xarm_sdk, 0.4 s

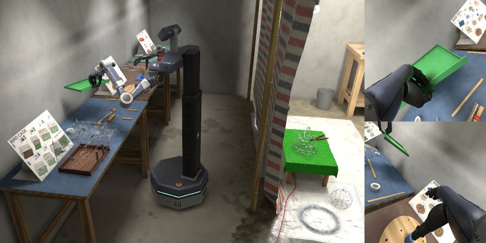R 523 -322 258, 31 29 -91, 67 61 42, 96, tips 15 -12 123, 21 106 124, 4 106 125, -13 107 122, -28 104 102. L 528 335 314, 16 -5 -99, -96 23 -17, 22, tips 15 -28 124, 21 -65 126, 4 -65 125, -13 -65 122, -28 -61 109. Base. Camera -983 2209 1185, 35 -82 -46, -92 -39 -1
right.set_servo_cartesian([523.0, -322.4, 257.6, 155.0, -0.2, 132.1])
right.set_gripper_position(850)
right.move_thumb(15.0, -12.1, 123.1)
right.move_index(21.1, 105.7, 124.2)
right.move_middle(4.0, 106.3, 125.3)
right.move_ring(-12.5, 106.7, 121.6)
right.move_little(-28.1, 104.4, 102.2)
left.set_servo_cartesian([527.9, 334.6, 314.0, -170.1, -0.5, -103.7])
left.set_gripper_position(197)
left.move_thumb(15.4, -28.0, 124.0)
left.move_index(21.0, -65.3, 125.9)
left.move_middle(4.0, -65.2, 125.2)
left.move_ring(-12.6, -64.6, 122.3)
left.move_little(-27.9, -61.1, 109.4)
base.move(0.0, 0.0, 0.0)

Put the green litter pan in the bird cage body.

right.set_servo_cartesian([522.4, -319.6, 258.6, 155.1, -0.1, 132.1])
right.move_thumb(14.9, -12.0, 123.1)
left.set_servo_cartesian([527.3, 337.6, 314.1, -169.6, -0.6, -103.6])
left.set_gripper_position(65)
left.move_thumb(15.4, -54.8, 114.4)
left.move_index(20.2, -47.5, 119.8)
left.move_middle(4.3, -58.7, 122.6)
left.move_ring(-11.6, -57.5, 119.3)
left.move_little(-27.8, -61.1, 109.4)
base.move(-12.5, 40.2, 7.3)
